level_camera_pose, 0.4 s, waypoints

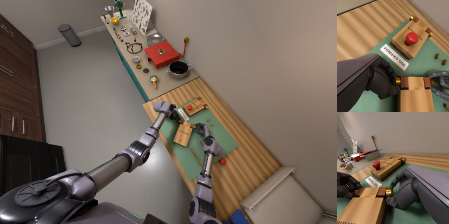R 204 820 264, -65 65 40, 52 -1 85, 8, tips 14 30 124, 22 63 125, 5 44 72, -11 40 64, -27 38 58. L 83 820 318, 55 58 -60, -16 -63 -76, 9, tips 15 -29 124, 22 -62 125, 5 -44 72, -11 -40 64, -27 -38 57. Base. Camera 1720, 0 90 43, 100 0 0
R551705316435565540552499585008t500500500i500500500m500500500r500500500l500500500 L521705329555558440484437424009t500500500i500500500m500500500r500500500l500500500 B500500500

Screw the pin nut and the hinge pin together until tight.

R552705317418557497543566562000t503513496i499489497m500500495r500500496l500500497 L521705329575565485475506403000t502485496i499515495m500500495r500500496l500500497
